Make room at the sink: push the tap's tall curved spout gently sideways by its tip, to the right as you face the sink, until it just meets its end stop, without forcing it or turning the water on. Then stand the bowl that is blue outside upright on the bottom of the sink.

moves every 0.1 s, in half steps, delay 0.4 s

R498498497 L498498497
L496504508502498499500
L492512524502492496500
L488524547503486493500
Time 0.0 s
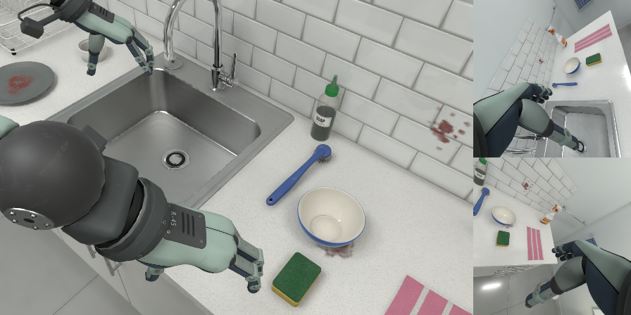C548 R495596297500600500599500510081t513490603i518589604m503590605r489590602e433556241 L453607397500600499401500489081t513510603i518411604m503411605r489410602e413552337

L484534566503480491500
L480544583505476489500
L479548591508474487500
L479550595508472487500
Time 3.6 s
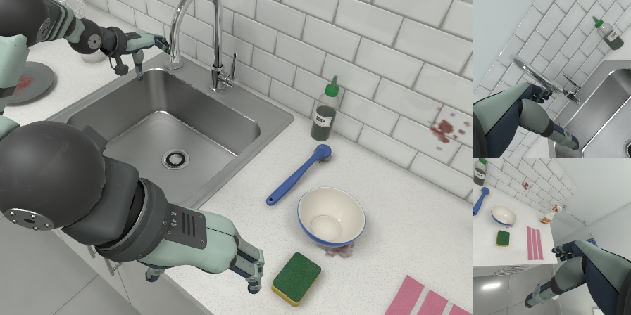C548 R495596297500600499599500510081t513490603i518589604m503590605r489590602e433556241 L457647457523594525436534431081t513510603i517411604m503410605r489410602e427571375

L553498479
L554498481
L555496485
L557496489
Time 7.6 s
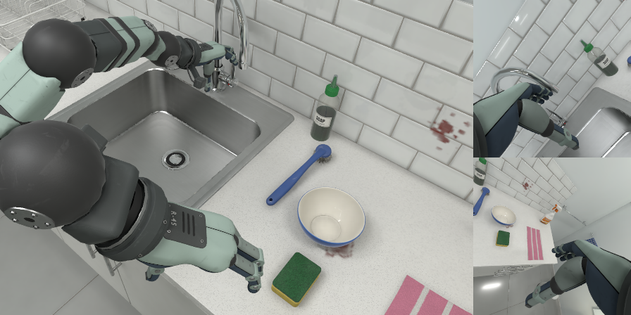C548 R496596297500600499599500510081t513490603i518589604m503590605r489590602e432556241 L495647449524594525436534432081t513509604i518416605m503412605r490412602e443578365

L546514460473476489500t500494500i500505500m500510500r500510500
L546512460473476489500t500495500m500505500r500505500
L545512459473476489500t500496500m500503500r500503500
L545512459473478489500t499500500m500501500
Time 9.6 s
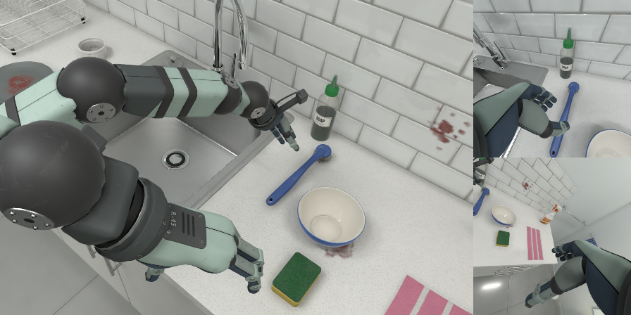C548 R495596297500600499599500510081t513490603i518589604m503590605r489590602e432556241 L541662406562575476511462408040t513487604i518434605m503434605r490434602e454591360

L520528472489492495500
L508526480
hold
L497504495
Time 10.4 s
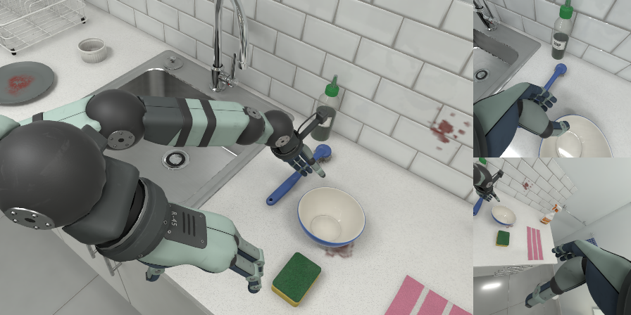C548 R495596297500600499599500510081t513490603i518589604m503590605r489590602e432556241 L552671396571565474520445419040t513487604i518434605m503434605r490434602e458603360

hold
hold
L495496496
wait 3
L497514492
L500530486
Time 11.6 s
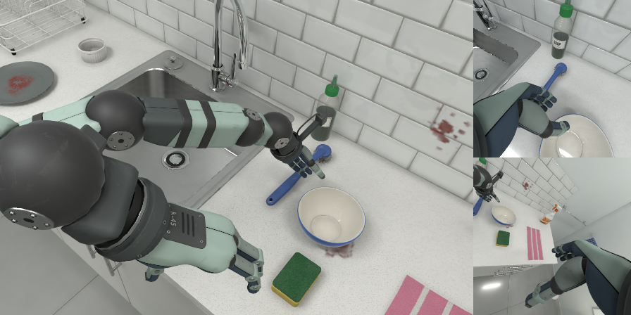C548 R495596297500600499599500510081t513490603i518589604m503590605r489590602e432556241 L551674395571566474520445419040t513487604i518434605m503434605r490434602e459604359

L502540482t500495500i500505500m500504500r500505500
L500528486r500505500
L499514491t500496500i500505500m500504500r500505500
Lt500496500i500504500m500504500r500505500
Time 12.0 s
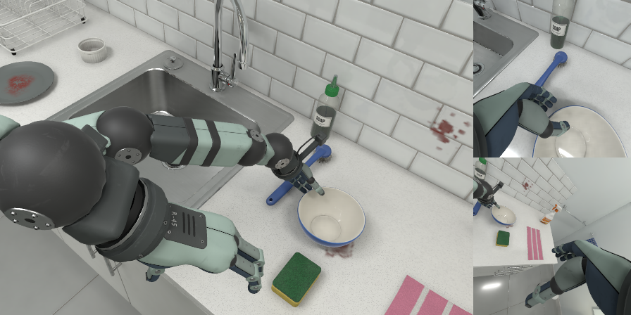C548 R496596297500600499599500510081t513490603i518589604m503590605r489590602e432556241 L553685391571566474520446419039t513486604i518434605m503435605r490434602e461612358

L496496498t500496500i500504500m500504500r500505500
Lt500496500i500504500m500504500r500505500
Lt500496500i500504500m500504500r500505500
Lt500496500i500504500m500504500r500505500
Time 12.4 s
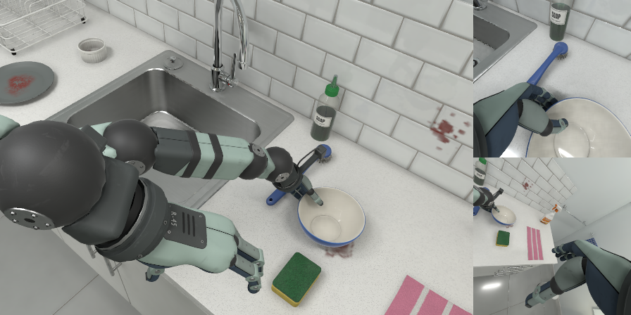C548 R495596297500600499599500510081t513490603i518589604m503590605r489590602e432556241 L553689390571566474520446419028t513481604i518441605m504440605r490441602e462615357

Lt500496500i500504500m500504500r500505500
Lt500496500i500504500m500504500r500505500
Lt500496500i500504500m500504500r500505500
Lt500495500i500505500m500504500r500505500
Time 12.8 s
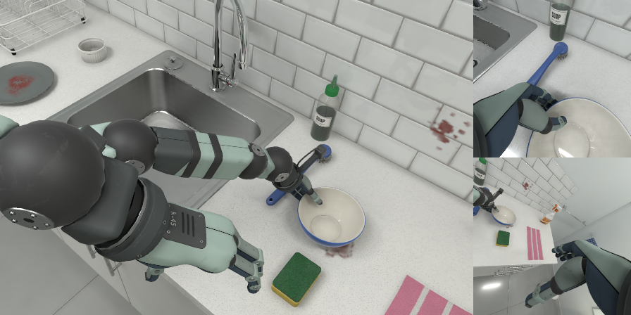C548 R495596297500600499599500510081t513490603i518589604m503590605r489590602e432556241 L553689390571566474520446419020t513477605i518445605m504444605r490446602e462615357

Lt500495500i500505500m500504500r500506500
Lt500495500i500499500m500504500
Lt500495500i500499500m500504500
Lt500495500m500505500
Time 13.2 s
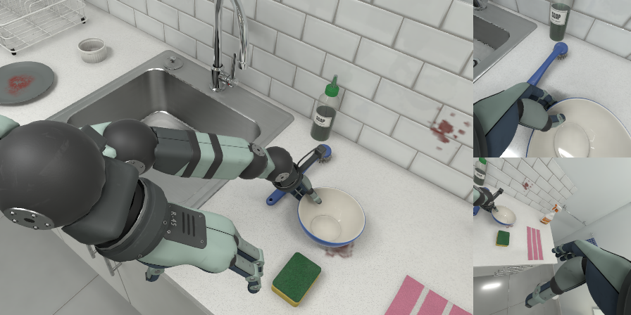C548 R495596297500600499599500510081t513490603i518589604m503590605r489590602e432556241 L553689390571566474520446419009t513472605i518450606m504450605r490453602e462615357

Lt500493497i500506498m500502499r500502499
Lt502480490i499514495m500506496r501504498
L498496497t504469482i499521491m501510494r501505497
L496484498t505468480i499520491m501511494r501506497
L496470498
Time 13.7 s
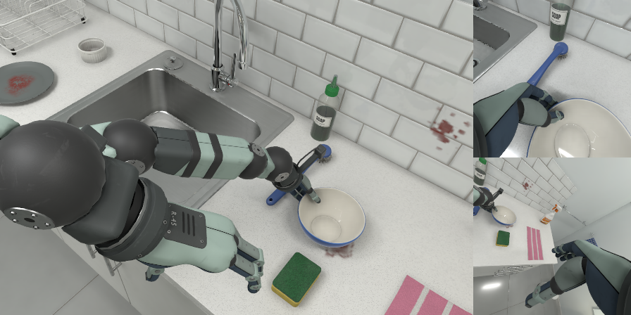C548 R495596297500600499599500510081t513490603i518589604m503590605r489590602e432556241 L553689390571566474520446419003t513467605i518450606m503453606r489456603e462615357

L496456498
L493452497
L493458497
L496470498
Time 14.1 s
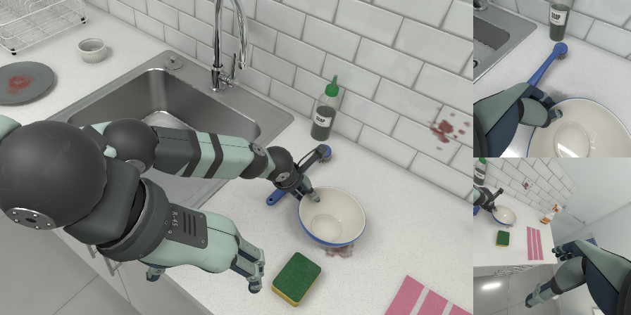C548 R496596297500600499599500510081t513490603i518589604m503590605r489590602e432556241 L554687390571566474520446418000t513464603i516454605m505453605r489457602e462613357

L496484498
hold
hold
hold
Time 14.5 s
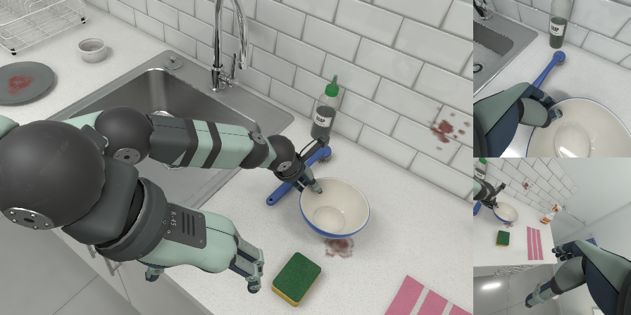C548 R495596297500600499599500510081t513490603i518589604m503590605r489590602e432556241 L553680390571566474520446418000t513464603i516454605m505453605r489457602e461608357

L483486507499498498500
L466478520499496498500e492466506
L445472536499494498500e482448512
L430472546497494499500
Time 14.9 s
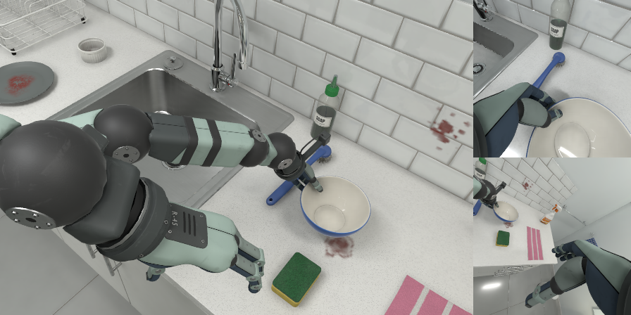C548 R496596297500600499599500510081t513490603i518589604m503590605r489590602e432556241 L553679390571566474521446418000t513464603i516454605m505453605r489457602e461607357

L419478558497492499500
L410488564500492500500
L407494566500492500500
L407496566500492500500t504470482m500512494r501506497
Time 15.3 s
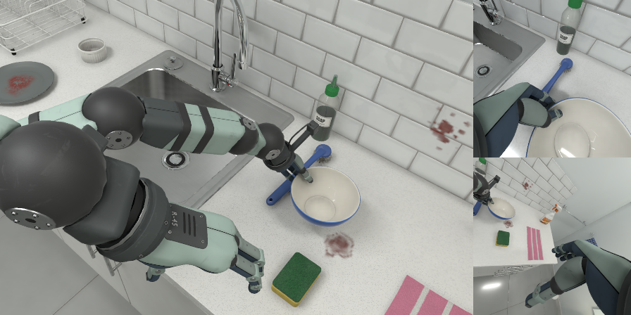C548 R496596297500600499599500510081t513490603i518589604m503590605r489590602e432556241 L546676395572565476523446419000t513464603i516454605m505453605r489457602e458600358

L407496566497492499500
L407496566497492499500
L407496566500492500500
L407496566500492500500i500517492m497512493
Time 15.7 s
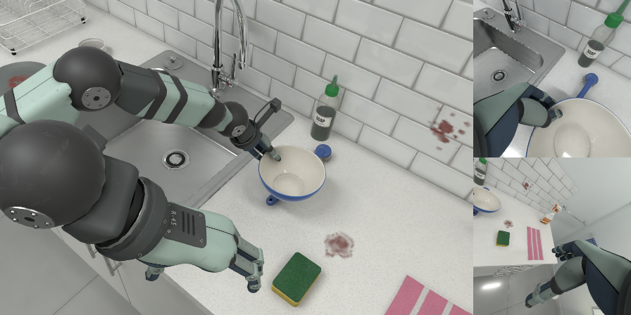C548 R495596297500600499599500510081t513490603i518589604m503590605r489590602e432556241 L525674411573565481528446421000t513464603i516454605m505453605r489457602e448586367

L406496565500492500500
L407496566499492498500e459492536
L407496566499492498500i500518491m502510495e461496535
L407496566500492500500e456498539
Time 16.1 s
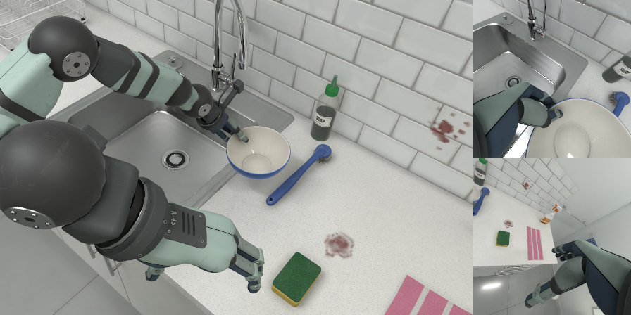C548 R495596297500600499599500510081t513490603i518589604m503590605r489590602e432556241 L509674423574566485532446422000t513465603i517454605m507453605r489457602e441582374

L406496565498492501500
L407496566497492499500i498516492m500511494
L409496565499492498500
L407498566500492500500
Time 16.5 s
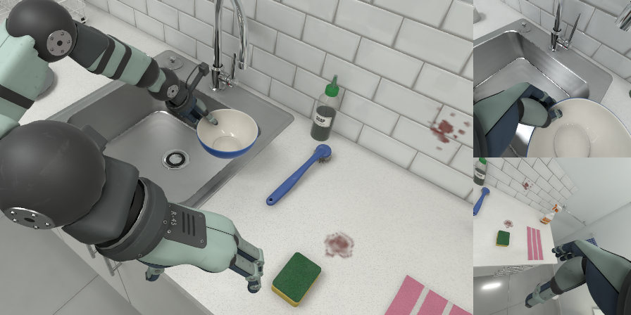C548 R496596297500600499599500510081t513490603i518589604m503590605r489590602e432556241 L488674439575565490537446425000t513465603i519454605m504453605r489457602e429579383

L409504565500494500500
L409516562499494498500i500518491m503510495
L416536558499492498500
L424556552
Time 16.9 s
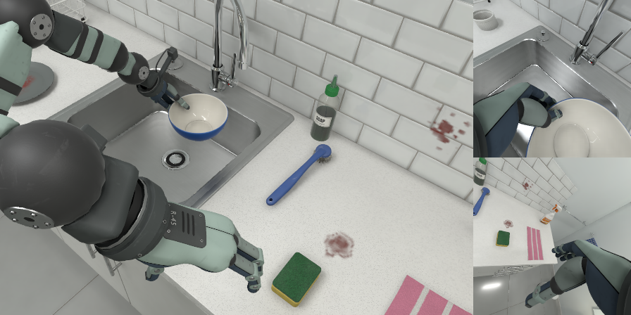C548 R495596297500600499599500510081t513490603i518589604m503590605r489590602e432556241 L469674454575566494541446427000t513464603i516454605m501454604r489457602e419580391

L441578541500494500500
L459594529i499517492m500512494
L478604514
L488608503
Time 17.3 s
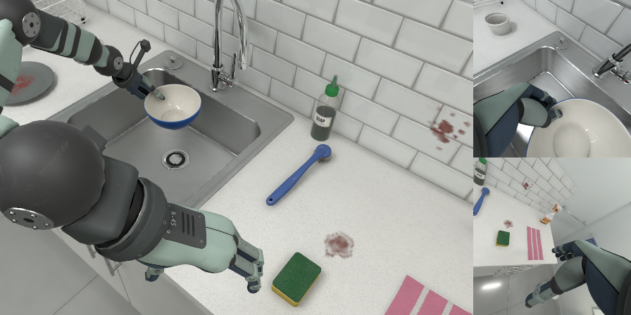C548 R495596297500600499599500510081t513490603i518589604m503590605r489590602e433556241 L452682467576565497544445429000t513465603i518454605m504453605r489457602e410588400

L496604498i501518491
L498600497e492600520
L498586497e493588512
Re502502506 L495570496e493578504
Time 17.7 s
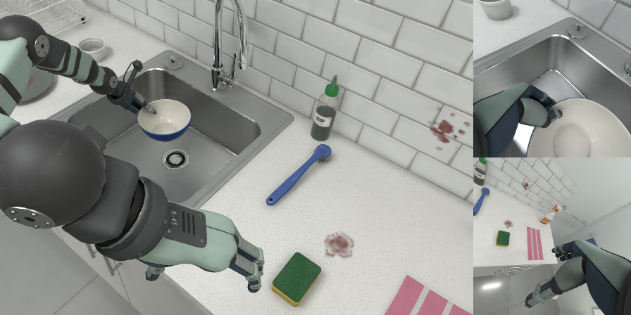C548 R496596297500600499599500510081t513490603i518589604m503590605r489590602e433556241 L446703471575566498546446430000t513464603i515454605m504453605r489458602e407605407

L497554495i499517492e497564499
L498542497e504552495
L499530496e513542494
L501524494
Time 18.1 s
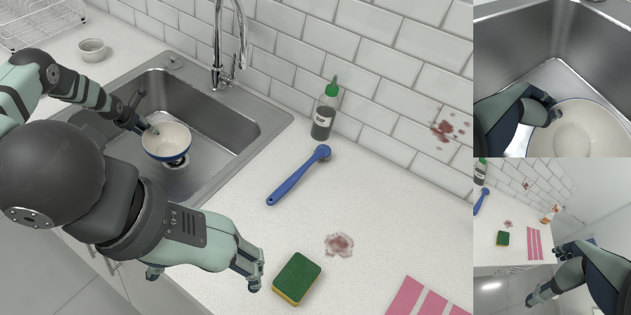C548 R496596297500600499599500510081t513490603i518589604m503590605r489590602e433556240 L446723471575566499546446430000t513465603i517454605m504453605r489457602e405623410

L500516493
L498506494
L498500494
R497500499
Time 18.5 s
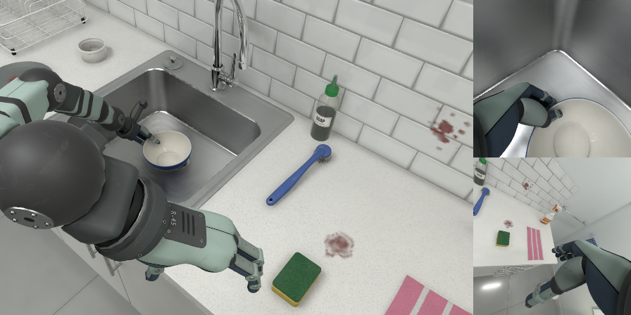C548 R495596297500600499599500510081t513490603i518589604m503590605r489590602e433556240 L446731472575566499546446430000t513465603i518454605m504453605r489457602e407632409

hold
L501500494500500500500t501482492i499509496m500506497r501502499
Lt500498500i500501500m500501500r500501500
Lt500501500i500499500m500499500r500499500
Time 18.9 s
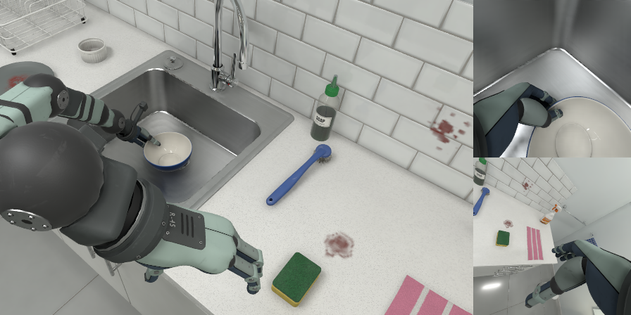C548 R495596297500600499599500510081t513490603i518589604m503590605r489590602e433556241 L445732472576565499546446430000t514465603i518454605m504454604r490458601e407633409

hold
Lt500500499i500499500m500499500r500498500
Li500499500m500498500
Lt500503500i500495500m500495500r500495500
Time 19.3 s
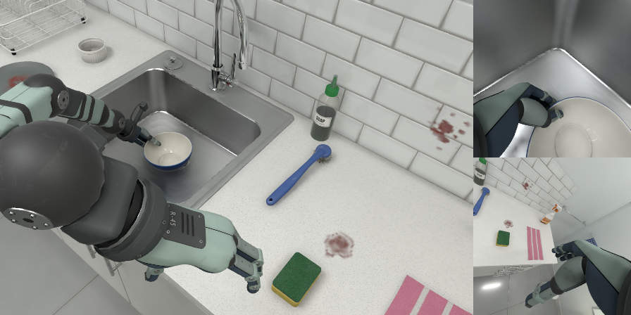C548 R495596297500600499599500510081t513490603i518589604m503590605r489590602e433556241 L446732472576565499546446429001t514467604i518453605m503453605r490458602e408633409

Lt499510500i500491500m500492500r500493500
Lt499512500i500491500m500492500r500488500
Lt499508501m500494501
Lr500493501
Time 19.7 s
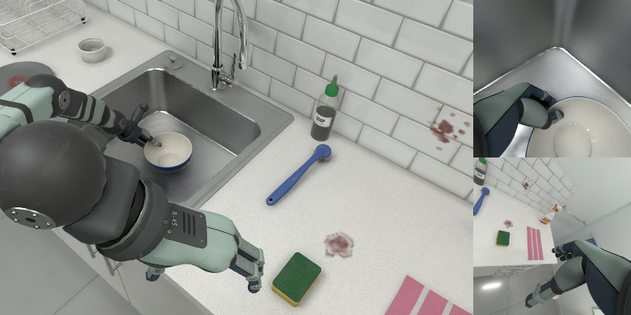C548 R495596297500600499599500510081t513490603i518589604m503590605r489590602e433556241 L446732471576565499546446430005t514468604i518451605m503451605r490455601e408633409

hold
L496490501t500503500i500498500m500497500r500496500
L492474503t500506500i500494501m500494500r500493500
L488456508t500509500i500491501m500491500r500491500
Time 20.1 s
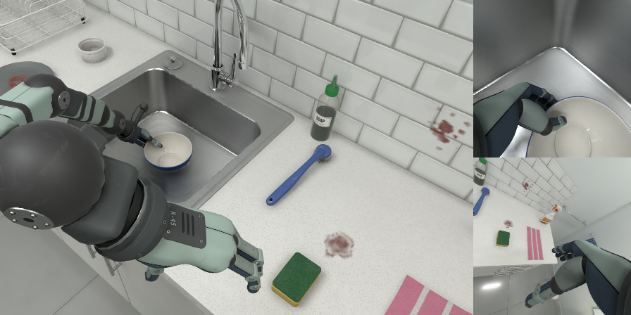C548 R495596297500600499599500510081t513490603i518589604m503590605r489590602e433556241 L446732471576565499546446430024t513479605i518442605m503443605r490444602e408633409

L485440510t500509500i500492500m500492500r500491500
Re503502505 L484434508t500499500i500501500m500501500r500501500e480446506
Re502502503 L484432501t500500499i500501500m500501500r500501500e500440500
L486426497t500503500i500497500m500497500r500497500e514434496
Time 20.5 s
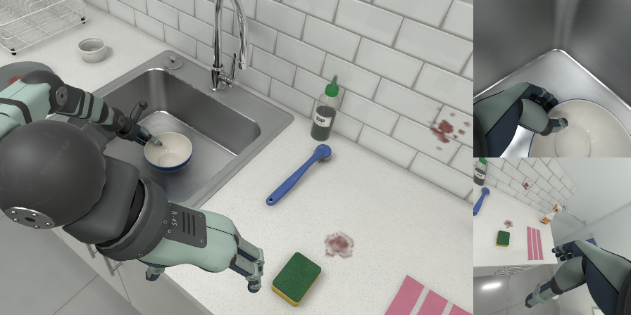C548 R495596297500600499599500510081t513490603i518589604m503590605r489590602e433556241 L445728472576565499546446430035t513484605i518436606m503437605r490437602e405629410

L484424494t500508500i500492500m500492500r500492500e515430490
L480414487t500511500i500490500m500490500r500489500
L478404481t500511500i500489500m500489500r500489500
L476396478t500511500i500489500m500489500r500489500
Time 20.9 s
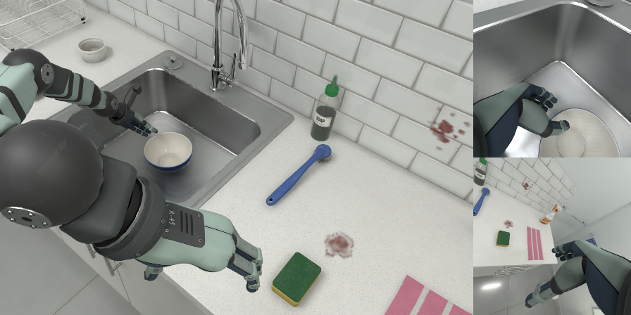C548 R495596297500600499599500510081t513490603i518589604m503590605r489590602e433556241 L442715473576565499546445430040t513487604i518434606m503434605r490434602e404616410

L475400476t500511500i500490500m500489500r500490500
L478412478t500510498i500491498m500489499r500492500
L485428481r500493500
L490446488m500496500
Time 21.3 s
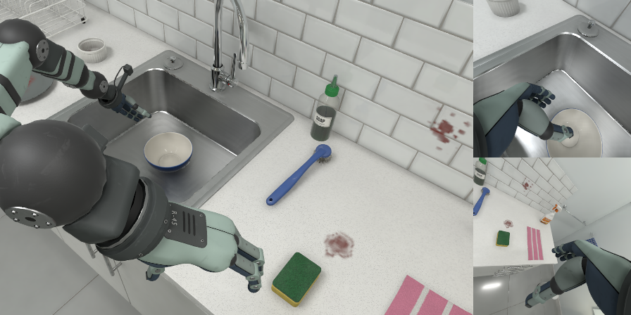C548 R495596297500600499599500510081t513490603i518589604m503590605r489590602e433556241 L439698471576565499546446430063t513498605i518422606m503423606r489422602e406603407

L492462491t500502500
L496480493
hold
hold
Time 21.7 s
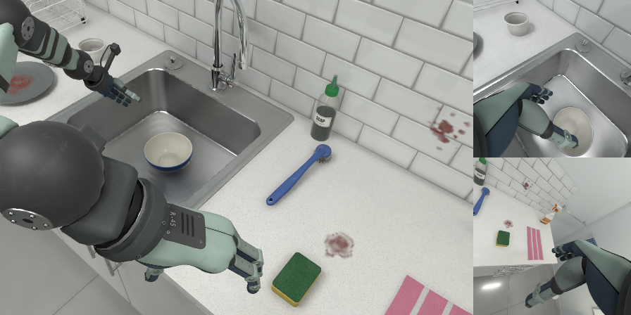C548 R495596297500600499599500510081t513490603i518589604m503590605r489590602e433556241 L435681467576565499546446430081t513509603i518412604m503411605r489411603e407587400

L499498498
hold
hold
hold
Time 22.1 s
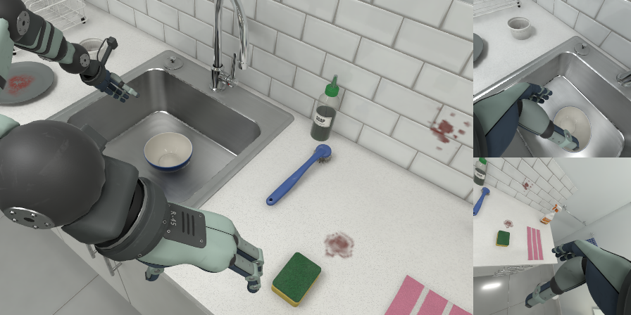C548 R495596297500600499599500510081t513490603i518589604m503590605r489590602e433556241 L435678466576565499546445430081t513511603i518411604m503410605r489410602e407584398

hold
hold
hold
hold
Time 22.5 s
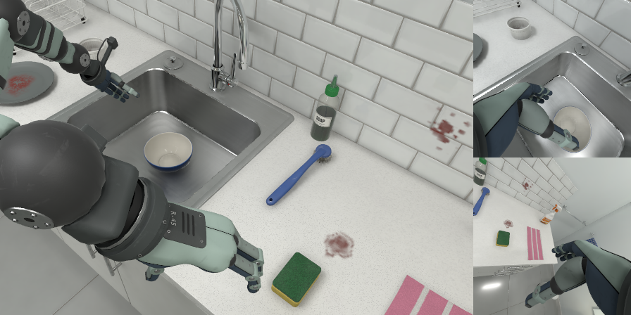C548 R495596297500600499599500510081t513490603i518589604m503590605r489590602e433556241 L435678466576565499546445430081t513511603i518411604m503410605r489410602e407584398

hold
hold
hold
hold
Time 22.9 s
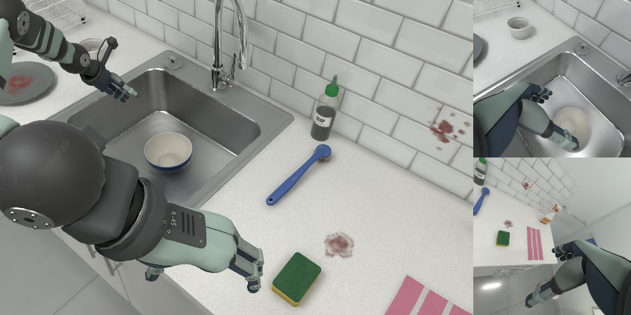C548 R495596297500600499599500510081t513490603i518589604m503590605r489590602e433556241 L435678466576565499546445430081t513511603i518411604m503410605r489410602e407584398

done
